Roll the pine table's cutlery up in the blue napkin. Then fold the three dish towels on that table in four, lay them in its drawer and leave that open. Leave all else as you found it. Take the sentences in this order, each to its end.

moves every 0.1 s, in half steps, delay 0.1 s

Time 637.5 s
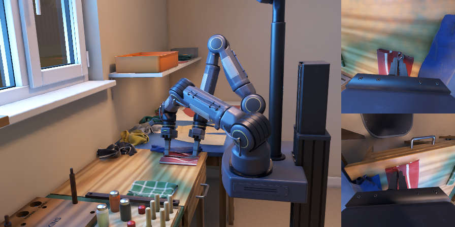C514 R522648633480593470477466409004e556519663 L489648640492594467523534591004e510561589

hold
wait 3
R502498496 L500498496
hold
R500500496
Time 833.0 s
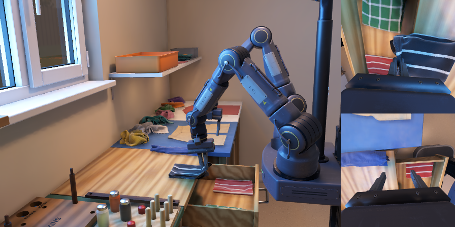C514 R541624644495600502597506475070e600511638 L531647591514599497404515525007e556528557

L502498498
hold
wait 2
L508502497
L517506496
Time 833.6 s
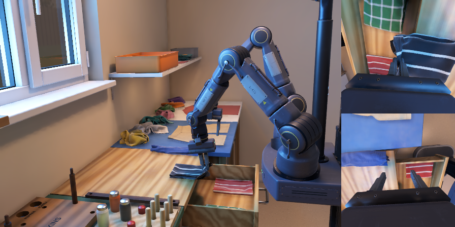C514 R541624644495600502597506475070e600511638 L532648590515599497404515524007e556528557

L525510495
L529514493498500498500
L531516493
L531518493498500498500
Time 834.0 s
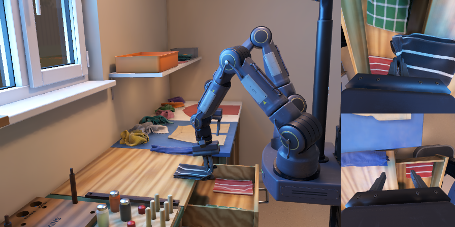C514 R541624644495600502597506475070e600511638 L537651589515599496404516524007e557528558

L529520493500500498500
L529524491500500498500
L525526491500500496500
L523526492
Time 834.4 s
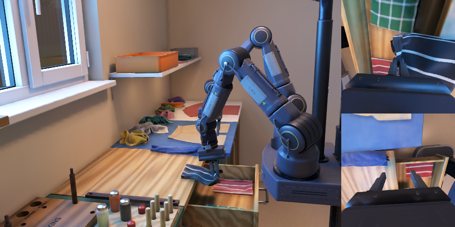C514 R541624644494600502597506475070e600511638 L543656588517598496405518524007e556530560

L521528492498500498500
L521528494
L523528494500500498500
L523526494500500498500
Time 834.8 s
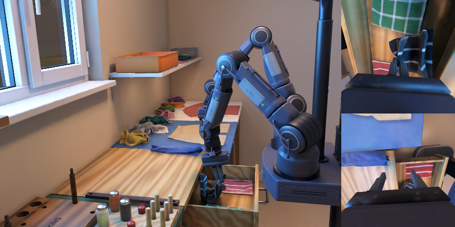C514 R541624644495600502597506475070e600511638 L548662587519598495405520524007e554533563

L525524493500500498500e498516518
L527522493500500498500
L527522493
L529522491500500498500
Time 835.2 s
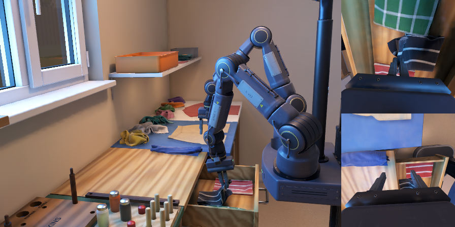C514 R541624644495600502597506475070e600511638 L554668585520598495405521524007e554536566

L529518491
L531518491498500498500
L533514490498500498500
L531514489500500496500
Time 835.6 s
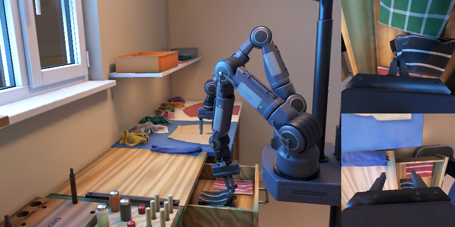C514 R541624644495600502597506475070e600511638 L560672584522597494406523524007e553539569

L521520492
L513528495
L506526499
L502518498
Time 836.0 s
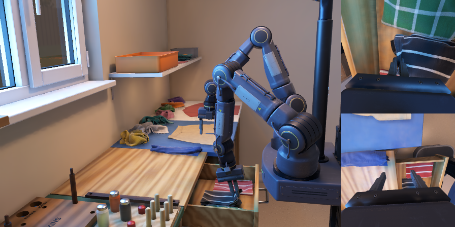C514 R541624644495600502597506475070e600511638 L563677583523597494406524524007e551543571

L500510498
hold
hold
L502498498
L506498497500500500509
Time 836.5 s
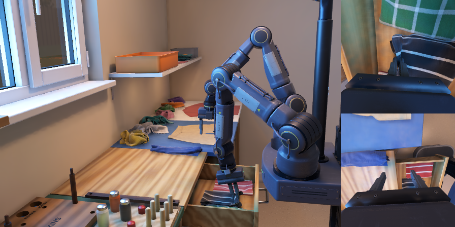C514 R541624644495600502597506475070e600511638 L563679583523597494406524524007e551545571

L508496497
L510496497498500500520
L510496497
L511498495500500500511
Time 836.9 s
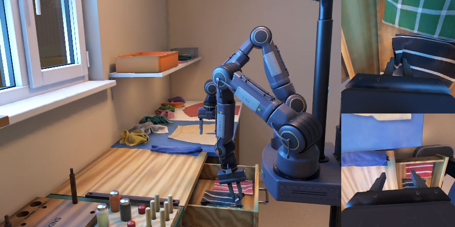C514 R541624644495600502597506475070e600511638 L565678582523597493406524524027e552544572

L508498497
L506498497
L504498498
hold
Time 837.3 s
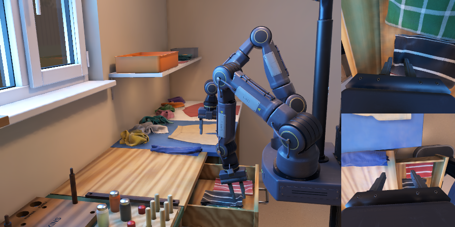C514 R541624644495600502597506475070e600511638 L566678582523597494406524524032e552544572

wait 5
L500500498
hold
hold
hold
L502490498
L502480498500500502503
L504470498502500502500
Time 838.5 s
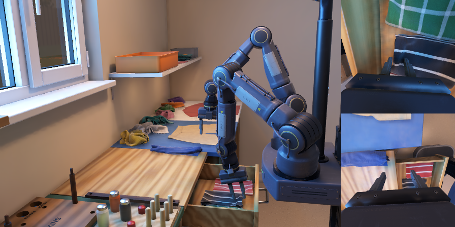C514 R541624644495600502597506475070e600511638 L566677582523597494406524524032e553542571

L502462498502500502506
L500458496502500504500
L500458498502500504503
L498458496502500504500
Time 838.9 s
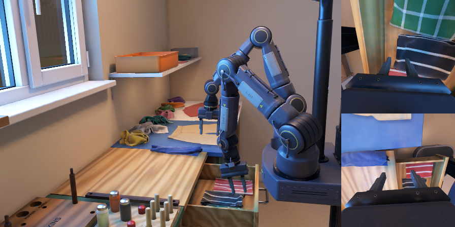C514 R541624644495600502597506475070e600511638 L566669581521598495405521524041e558534567

L494458495502500504500
L492458495500500504500
L490460495501500506504
L490468495501500506500
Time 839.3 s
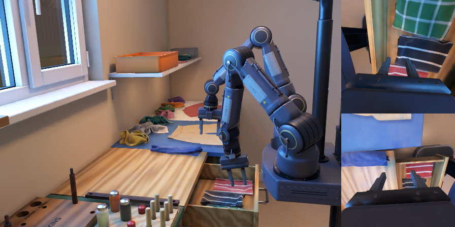C514 R541624644495600502597506475070e600511638 L564660581517598496405518524045e563526562

L494478495
L496488498500500502500
hold
hold
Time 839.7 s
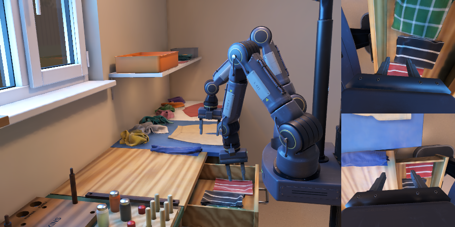C514 R541624644495600502597506475070e600511638 L563656580515599496404515524045e565523560

L495486493
L487468487502500504504
L481450476501500506500e529462457
L473438469501500506508e534456443
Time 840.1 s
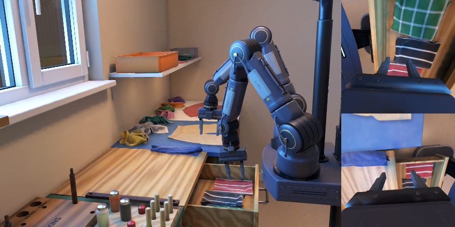C514 R541624644495600502597506475070e600511638 L561651578513599497404513524047e568518554

L468434462503500506500
L467436456501500506503
L467444452501500506500
L465450450501500506504
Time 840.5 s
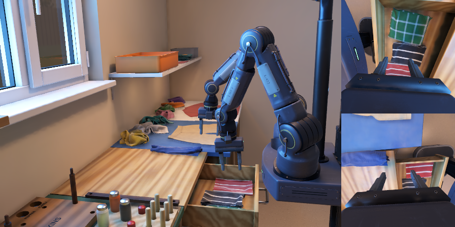C514 R541624644495600502597506475070e600511638 L554637570508600498403509525056e575510539

L462452444499500506500
L462454442499500506503
L462460442
L462464440502500504500
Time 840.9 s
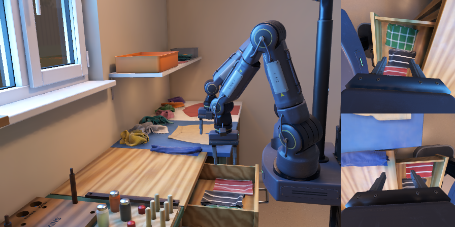C514 R541624644495600502597506475070e600511639 L545627558504600499403504524063e579507524

L461466435502500504500
L461468433500500504505
L461474433500500504500
L463478434
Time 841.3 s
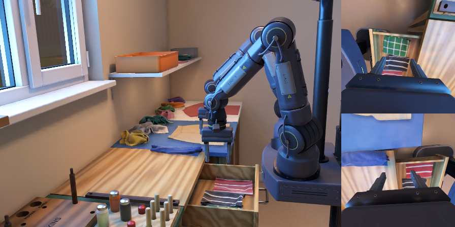C514 R541624644495600502597506475070e600511638 L536620544502600500403502525068e582506512

L472484447500500502500
L480490460
L490496479
hold
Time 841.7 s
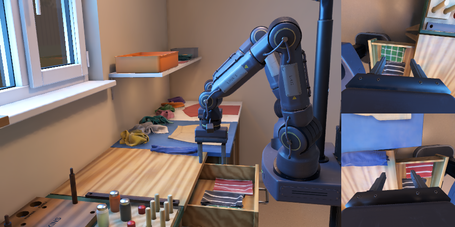C514 R541624644495600502597506475070e600511638 L530617533501600501403501524068e583507508

hold
hold
hold
hold
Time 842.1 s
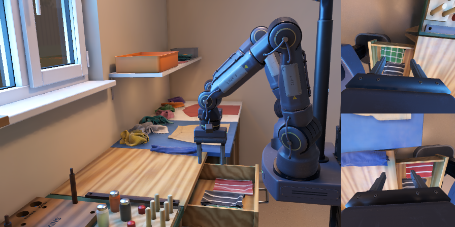C514 R541624644495600502597506475070e600511638 L530617533501600500403501525068e583507508

hold
L502498502
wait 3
R512492499
R524484499500500498500
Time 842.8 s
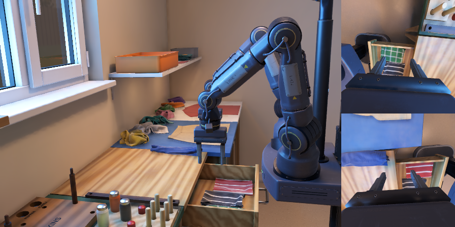C514 R541624644495600502597506475070e601510639 L530617533501600500403501525068e583507508

R536474498498500498500
R547468497498500496500
R551464495
R551464495498500496500
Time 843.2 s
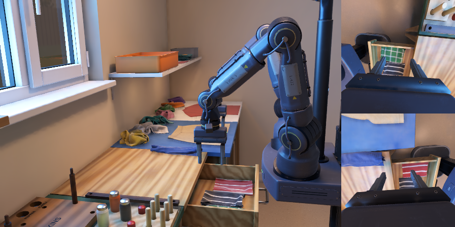C514 R549618643497600501597504476070e612508641 L530617533501600500403501525068e583507508

R551466497498500496500
R549468497498500496500
R541474496
R528480497500500498500
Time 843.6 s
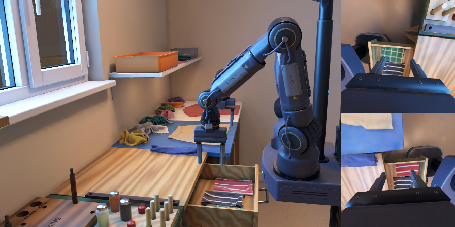C514 R560611643499600500597501475070e625507644 L530617533501600500403501525068e583507508

R516490498
R506496501
hold
hold
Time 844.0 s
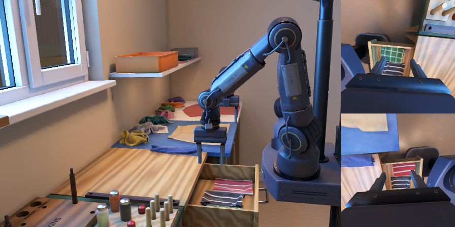C514 R562609643500600500597500475070e627507644 L530617533501600500403501525068e583507508

hold
hold
hold
hold
